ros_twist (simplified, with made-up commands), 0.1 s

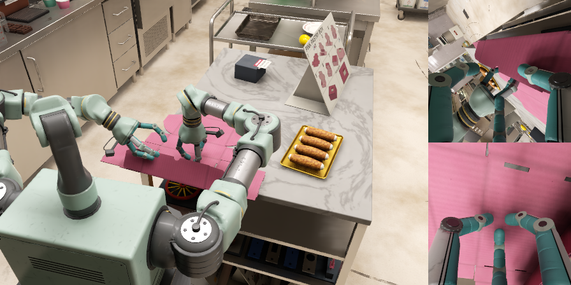R 553 -57 15, 2 1 -100, -90 43 -1, 21, tips 0 -19 144, 15 9 144, -16 9 144. L 478 46 90, 1 -83 -56, -1 56 -83, 67, tips 0 40 146, 37 -21 147, -37 -22 147. Base. Camera -391 -350 867, 76 18 -62, 23 -97 0

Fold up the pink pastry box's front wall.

right_twist: {linear: {x: 0.000, y: 0.000, z: 0.000}, angular: {x: 0.00, y: 0.00, z: 0.00}}
right_gripper: {position: 0.032}
right_thumb: {thumb_x: 0.000, thumb_y: 0.000, thumb_z: 0.000}
right_index: {index_x: 0.000, index_y: 0.000, index_z: 0.000}
right_middle: {middle_x: 0.000, middle_y: 0.000, middle_z: 0.000}
left_twist: {linear: {x: -0.015, y: 0.009, z: 0.066}, angular: {x: -0.14, y: -0.02, z: 0.14}}
left_gripper: {position: 0.074}
left_thumb: {thumb_x: 0.000, thumb_y: 0.022, thumb_z: 0.002}
left_index: {index_x: 0.012, index_y: -0.005, index_z: -0.001}
left_middle: {middle_x: -0.014, middle_y: -0.005, middle_z: 0.001}
cmd_vel: {linear: {x: 0.000, y: 0.000}, angular: {z: 0.00}}
